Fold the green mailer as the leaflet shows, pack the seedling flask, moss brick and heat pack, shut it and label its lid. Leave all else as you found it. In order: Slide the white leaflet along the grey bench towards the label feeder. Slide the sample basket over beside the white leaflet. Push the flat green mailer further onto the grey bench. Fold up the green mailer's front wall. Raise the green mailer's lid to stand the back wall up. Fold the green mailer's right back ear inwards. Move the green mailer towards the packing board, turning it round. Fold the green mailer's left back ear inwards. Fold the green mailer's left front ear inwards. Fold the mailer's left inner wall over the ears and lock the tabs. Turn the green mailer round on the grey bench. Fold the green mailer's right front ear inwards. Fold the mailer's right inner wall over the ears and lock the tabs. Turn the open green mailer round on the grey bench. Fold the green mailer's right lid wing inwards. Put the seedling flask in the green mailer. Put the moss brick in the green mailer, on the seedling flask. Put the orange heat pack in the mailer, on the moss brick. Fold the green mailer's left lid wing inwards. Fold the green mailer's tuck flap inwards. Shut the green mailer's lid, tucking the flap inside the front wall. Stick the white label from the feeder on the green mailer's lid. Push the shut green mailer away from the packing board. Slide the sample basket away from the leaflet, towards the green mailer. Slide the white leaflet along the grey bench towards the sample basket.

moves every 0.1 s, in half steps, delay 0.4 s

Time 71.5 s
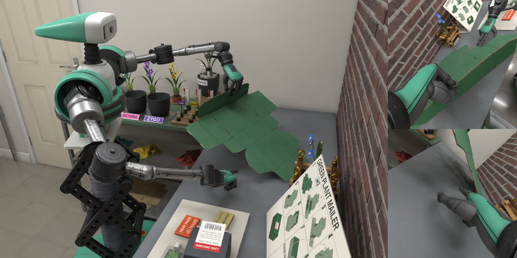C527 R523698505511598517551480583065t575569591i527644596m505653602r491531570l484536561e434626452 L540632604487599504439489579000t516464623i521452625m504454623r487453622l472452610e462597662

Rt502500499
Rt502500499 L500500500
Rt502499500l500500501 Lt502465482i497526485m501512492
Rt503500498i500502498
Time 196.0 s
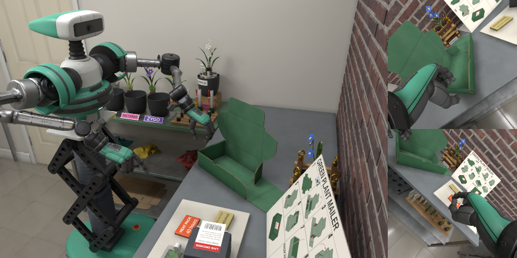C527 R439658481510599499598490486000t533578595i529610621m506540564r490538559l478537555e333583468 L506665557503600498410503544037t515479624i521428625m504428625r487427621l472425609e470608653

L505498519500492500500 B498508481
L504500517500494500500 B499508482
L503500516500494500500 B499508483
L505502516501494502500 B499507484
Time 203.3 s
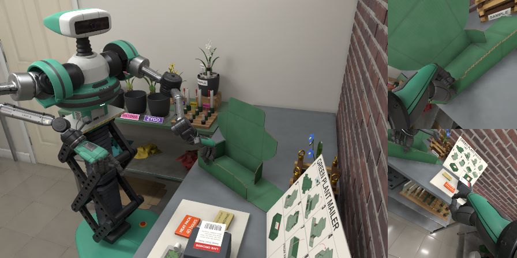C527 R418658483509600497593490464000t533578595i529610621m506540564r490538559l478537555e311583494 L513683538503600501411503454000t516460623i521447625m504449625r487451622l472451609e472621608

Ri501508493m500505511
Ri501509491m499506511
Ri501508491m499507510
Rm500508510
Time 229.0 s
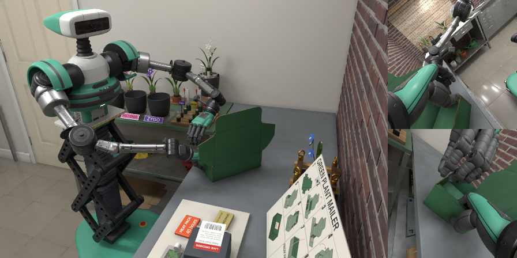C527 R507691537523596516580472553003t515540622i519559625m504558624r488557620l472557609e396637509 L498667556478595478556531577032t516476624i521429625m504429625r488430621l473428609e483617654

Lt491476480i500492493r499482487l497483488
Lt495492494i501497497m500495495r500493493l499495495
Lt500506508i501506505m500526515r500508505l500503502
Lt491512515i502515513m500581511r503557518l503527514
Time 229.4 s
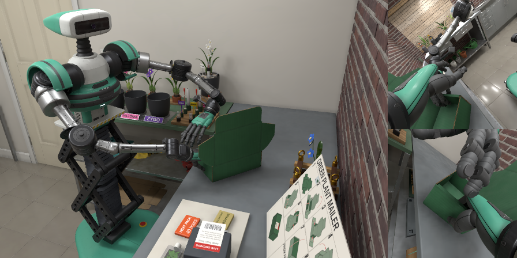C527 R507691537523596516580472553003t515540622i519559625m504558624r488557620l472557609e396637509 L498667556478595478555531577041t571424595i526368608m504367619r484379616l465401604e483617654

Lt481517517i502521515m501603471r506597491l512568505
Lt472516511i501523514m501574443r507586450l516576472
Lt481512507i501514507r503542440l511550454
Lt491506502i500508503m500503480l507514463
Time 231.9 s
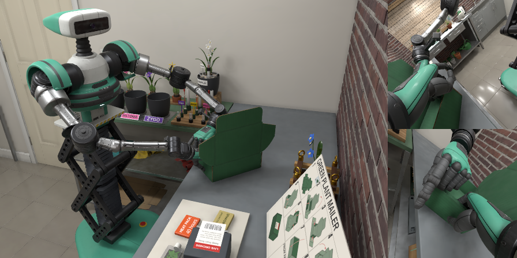C527 R507691537519597514581476553003t516540622i523559625m504558624r488557620l472556609e398636510 L499684557476595480563531571000t532422594i529390621m505459563r490462559l478463555e481624645

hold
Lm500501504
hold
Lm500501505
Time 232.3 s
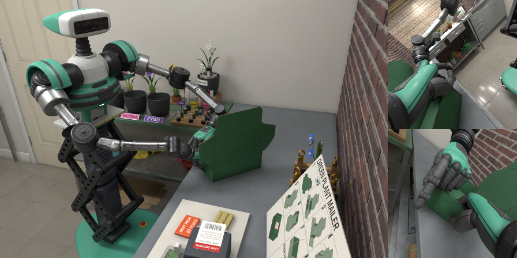C527 R507691537519597514581476553003t516540622i523559625m504558624r488557620l472556609e398636510 L499684557476595479563532571000t532422594i529390621m505460562r490462559l478463555e481625645

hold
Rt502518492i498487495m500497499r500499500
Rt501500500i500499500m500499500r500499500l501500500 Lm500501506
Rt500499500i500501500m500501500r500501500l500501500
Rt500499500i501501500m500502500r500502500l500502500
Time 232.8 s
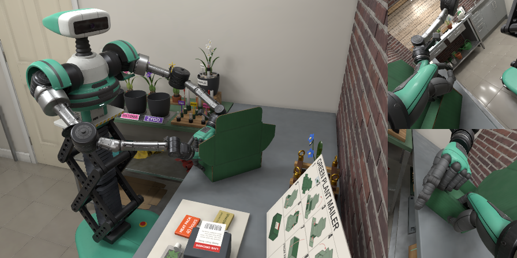C527 R507691537519597514581476553003t516541622i523559626m504558624r488557620l472557609e398636510 L499684557477595478563532571000t532422594i529390621m505460562r490462559l478463555e481625645

Rt500499500i500501500m500502500r500503500l500503500
Rt500498500i500502500m500503500r500503500l500503500
Rt500489501i499507499m500507500r500508501l500510500
Rt500488501i499507499l500510500
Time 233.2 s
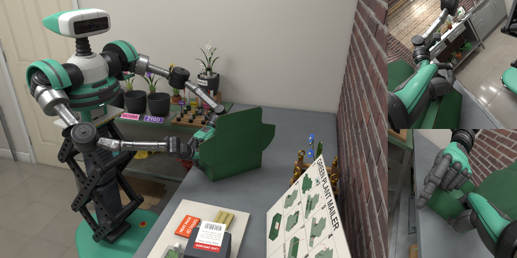C527 R507692538519597514581477554007t515539623i522561626m504559625r488558620l472558609e398636511 L499684557477595478563532571000t532422594i529390621m505460563r490462559l478463555e481625645

Rt500491501i499505499
Rt500497501i499500500m500501501
hold
Lm500500504
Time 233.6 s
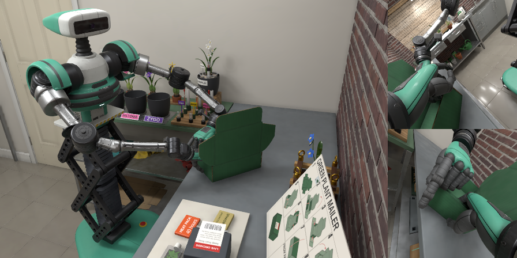C527 R506693538519597514581477554018t515532623i522566625m504565625r488564621l472565610e398636511 L500684557477595478563532571000t532422594i529390621m505460564r490462559l478463555e481625645

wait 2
Rr500501500
Lm500500503
R506506495
R508506494
hold
R506504498
hold
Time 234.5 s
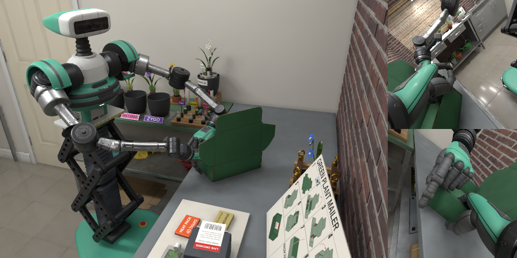C527 R506692538519597514581477554026t515527624i521568625m504567626r488568621l472570609e398636511 L500684557477595477563532571000t532422594i529390621m505460564r490462559l478463555e481625645

hold
L500516500m501501503
L501496502
L511474504509492498500
L523454509511482494500
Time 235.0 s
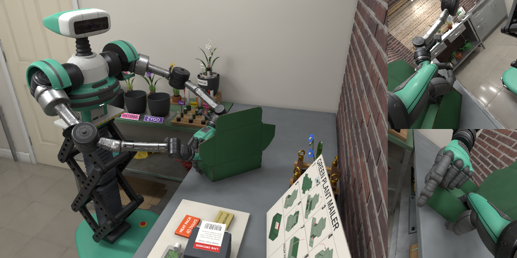C527 R507693537519597514581477554026t515527624i521568625m504567626r488568621l472570609e399636511 L500684557476595477563532571000t532422594i529390621m505460563r490462559l478463555e481625645

L534446516512474490500m499499498
L539448520514468489500e510454541
L542454520515466487500
L546456519515466487500
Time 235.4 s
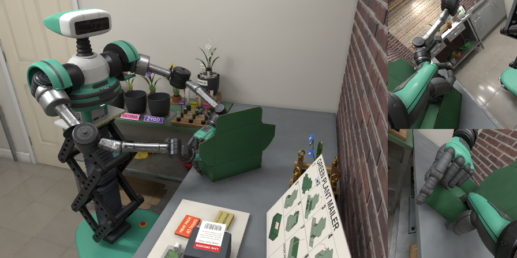C527 R508694537519597514581477554026t515527624i521568625m504567626r488568621l472570609e399636511 L500682557477595480562530573000t532422594i529390621m506461566r490462559l478463555e482624647

L545464517514464489500
L546470519511464491500
L545482520508462494500
L546494522507462496500
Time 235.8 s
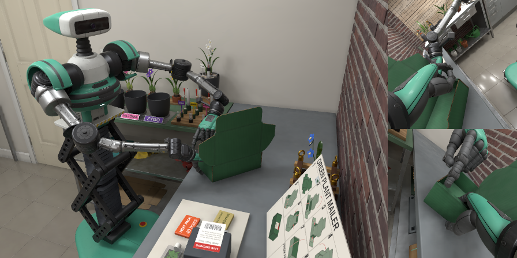C527 R507693537519597514581477554026t515527624i521568625m504567626r488568621l472570609e399636511 L508672561488598486547518587000t532422594i529390621m505460564r490462559l478463555e484615655

L546502522506460498500
L546508522504460499500
L545510520502460499500e498488517
L544510519502460499500
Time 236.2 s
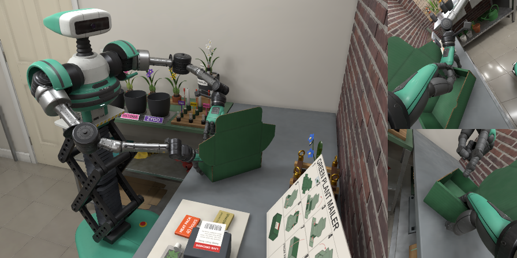C527 R508693537519597514581477554026t515527624i521568625m504567626r488568621l472570609e399636511 L518666565497600492524508597000t532422594i529390621m505460564r490462559l478463555e484609661

L543510521502460499500
L541510518502464499500
L527508514502476499500
hold
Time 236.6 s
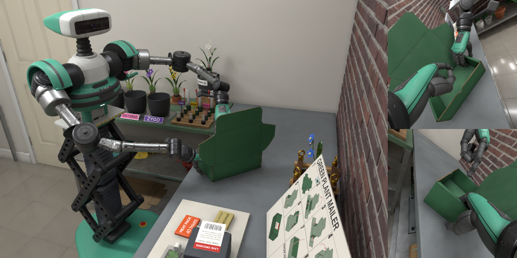C527 R508693537519597514581477554026t515527624i521568625m504567626r488568621l472570609e399636511 L526667569499600495499505600000t532422594i529390621m505460564r490462559l478463555e483607664

hold
hold
Lt500502502
Lt499515515i498501501m500502511r500502504
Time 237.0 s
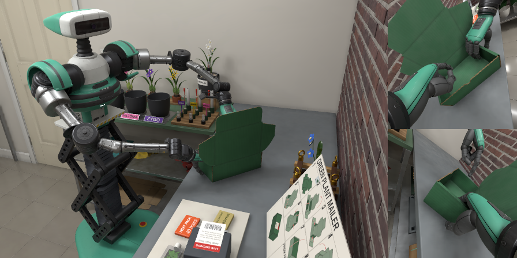C527 R508693537519597514581477554026t515527624i521568625m504567626r488568621l472570609e399637511 L535669573500600496472504596000t532422594i529390621m505460564r490462559l478463555e483606666

Lt494547531i495502502m500490540r500504524l502504514
Lt488574528i493504503m499459557r498475557l500494540
Lt486568514m499435546r498439557l496461552
Lt488547498m499445520r498429534l491431531
Lt493523495r499452506l496445508
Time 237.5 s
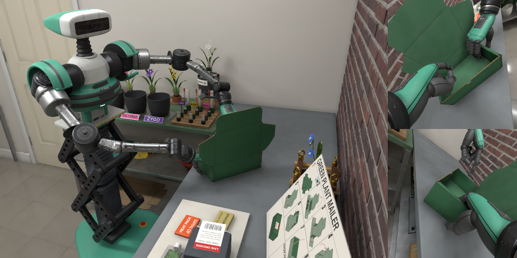C527 R508693537519597514581477554026t515527624i521568625m504567626r488568621l472570609e399637511 L536669573501600496471504596000t532425599i528390621m505461567r490463560l478463555e483606666

Lm500490499r500481498l497473495
Ll500490496
Ll499494497
R500492500t500496500i500504500m500504500r500504500l500504500 L500502500t500492501i500503501m500504500r500503499l500499500
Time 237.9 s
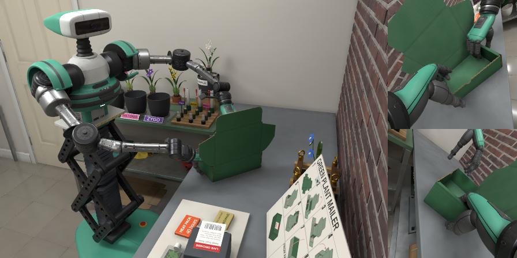C527 R508693537519597514581477554026t515527624i521568625m504567626r488568621l472570609e399637511 L536669573501600496471504596088t518502626i522394624m504404626r488412624l476427609e483606666

R501466502t500490500i500509500m500510500r500509500l500510500 L500508500t500490501i500505501m500505500r500505500l500504502
R501438502t500487500i500512500m500513500r500512500l500512500 L500512500m500505500l500504502
R498418501m500509500e495464468 L499516498t500494500i500506500m500505500r500505500l500502501
R493410501500502500500 L499516498503500500500t500494500i500505500m500505500
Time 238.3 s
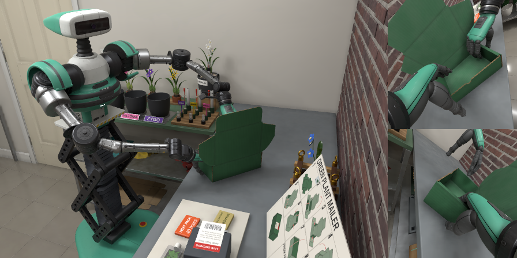C527 R508693537519597514581477554026t515527624i521568625m504567626r488568621l472570609e399637511 L536669573501600496471504596096t515512623i521394624m504394625r488394622l472398604e483606666

R487412500504508502500 L499518498t500493500i500505500m500505500r500504500
R481430502509516505500 L500516500t500493500i500505500m500505500r500505500l500501501
R480456504514526507500 L500516500t500492500i500505500m500505500
R478480505516532507500 L500514500t500493500i500505500m500505500r500504500l500503501
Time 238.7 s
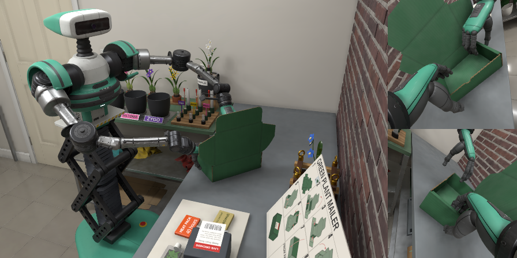C527 R508683537519597514581477554049t515515624i521579625m504579626r488579621l472582610e398633507 L536672573501600496471504596086t515502624i521401625m504400625r488399622l472401605e483607665

R478492505518534509500 L500516500t500494500i500505500m500505500r500505500l500505502
R478494502518534509500 L500516500t500495500i500505500m500505500l500505502
R480494504518534509500e477498485 L500516500i500505500m500505500r500505500l500506501
R478494505516534510500 L500516500t500497500i500505500m500505500r500505500l500505501
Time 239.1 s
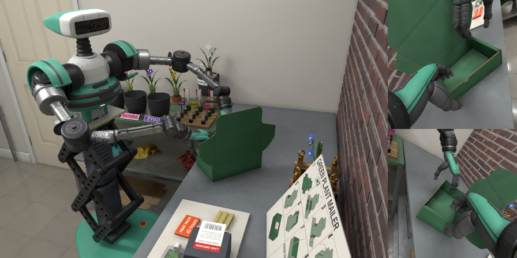C527 R504669538518597516587477543052t515513624i521580625m504580626r488581621l472582609e394628500 L536675573501600498471503596071t515493624i521408625m504407625r488405622l472402606e483608664

R478492505516534510500 L499516498t500497500i500505500m500505500r500505500l500503500
R477494503518534509500 L499518498501500502500i500505500m500505500r500505500l499499499
R478492505518534509500 L502516499t500497500i500505500m500505500r499505500l499497498
R478494505516532510500 L502514499t500497500i500505500m500505500r499505500l499496498
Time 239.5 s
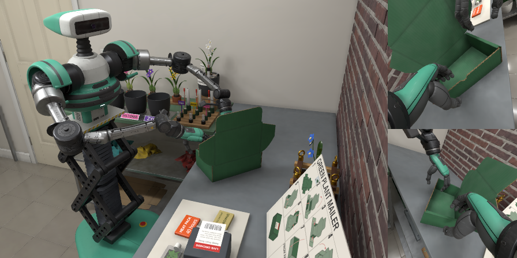C527 R500667538517596523596479518052t515513624i521580625m504580626r488581621l472582609e389628497 L536678573501600497471503596058t515486624i521414625m504413625r488411622l473411609e483610663

R480492504516532510500 Lt500497500i500505500m500505500r500505500
R477496503516534510500 Lt500497500i500505500m500505500r500505500l499492498
R477494503516534510500 Lt500497500i500505500m500505500r500505500
R480494504515530509500 Lt500497500i500505500m500505500r500505500
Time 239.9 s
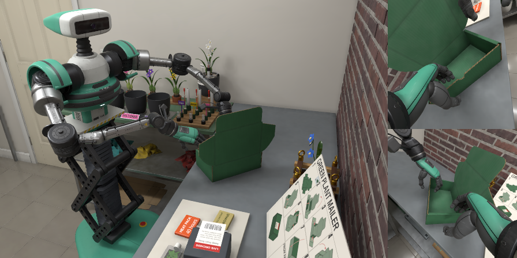C527 R496666539517594530599484493052t515513624i521580625m504580626r488581621l472582609e384630495 L536682573500600498471502596049t515483624i521420625m504419625r488417622l473418611e483611662

R488496502509518505500e496500498 Lt500497500i500505500m500505500r500505500
Lt500497500i500505500m500505500r500505500
Lt500497500i500505500m500505500r500505500
Lt500497500i500505500m500505500r500505500
